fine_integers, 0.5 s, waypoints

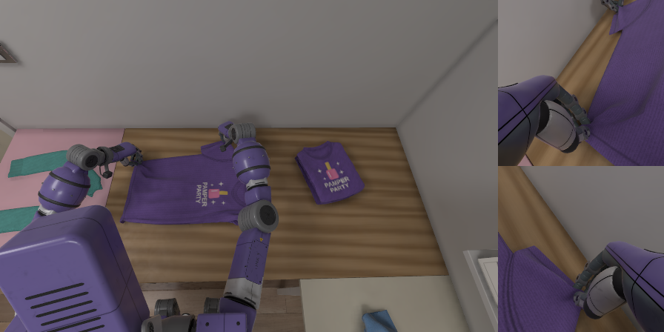R 761 -169 25, 3 1 -100, 86 51 3, 0, tips 16 47 120, 22 59 125, 4 57 125, -12 53 122. L 665 194 21, 2 -1 -100, -81 58 -2, 0, tips 18 -45 121, 23 -58 125, 4 -58 125, -12 -53 122. Base. Camera 195 -225 903, 46 -3 -89, -2 -100 3
76088,-16855,2511,15421,27105,321,0,1613,4659,12032,2244,5890,12530,386,5693,12453,-1212,5337,12195,66481,19376,2051,-14318,27783,-293,0,1773,-4527,12100,2307,-5843,12505,446,-5835,12506,-1235,-5300,12174,0,0,0

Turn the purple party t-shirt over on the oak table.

75230,-16895,9197,15146,26220,982,0,1930,6870,10932,1987,3889,11736,425,4969,12031,-1212,5283,12195,66823,19310,6114,-14275,27127,-616,0,1886,-6782,10896,2008,-4045,11724,498,-4883,12077,-1236,-5337,12172,-16,-3,1
